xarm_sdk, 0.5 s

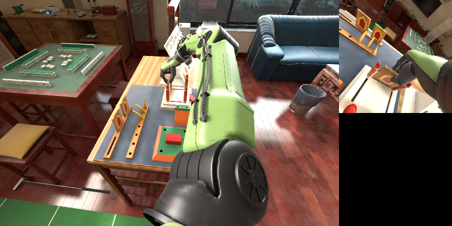R 411 -676 143, 1 -7 -100, 94 34 -1, 4, tips 15 36 125, 23 54 125, 6 55 125, -10 40 61. Base. Head -62 46. Camera 72 -71 602, 34 -61 -72, -88 -48 -1
arm.set_servo_cartesian([411.1, -675.7, 143.2, -179.3, 3.9, 110.0])
arm.set_gripper_position(34)
arm.move_thumb(14.7, 36.0, 124.6)
arm.move_index(23.4, 54.4, 125.2)
arm.move_middle(6.1, 55.2, 125.3)
arm.move_ring(-9.8, 40.5, 60.8)
base.move(0.0, 0.0, 0.0)
head.move(-61.5, 46.1)

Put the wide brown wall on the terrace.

arm.set_servo_cartesian([410.9, -673.6, 131.9, -179.5, 4.6, 109.9])
arm.set_gripper_position(0)
arm.move_thumb(15.0, 40.8, 123.3)
arm.move_index(23.2, 52.3, 124.4)
arm.move_middle(6.0, 53.0, 124.3)
